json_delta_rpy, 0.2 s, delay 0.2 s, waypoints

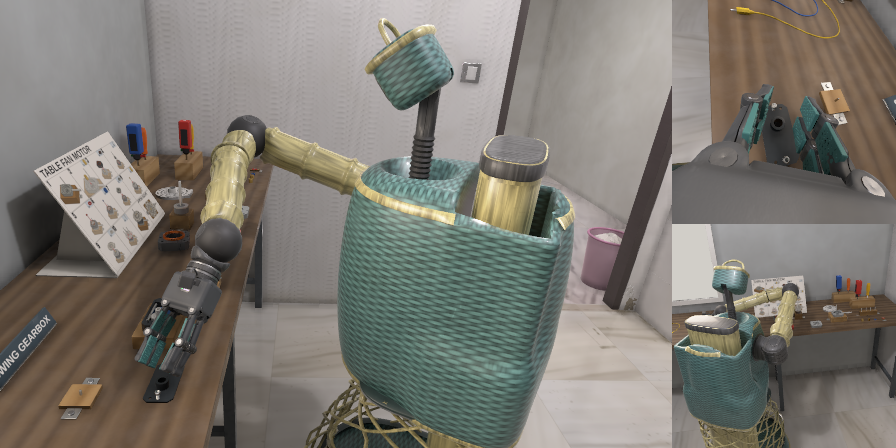R 343 458 860, -3 76 -65, 100 5 0, 39. Base. Camera -164 948 1397, 36 -85 -38, -91 -41 6

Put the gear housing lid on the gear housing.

{"arm": {"position": {"x": 0.0, "y": 6.4, "z": -21.5}, "rotation": {"roll": 0.1, "pitch": -0.3, "yaw": -0.2}}, "base": {"forward": 0.1, "left": 0.0, "turn_left": 0.0}}
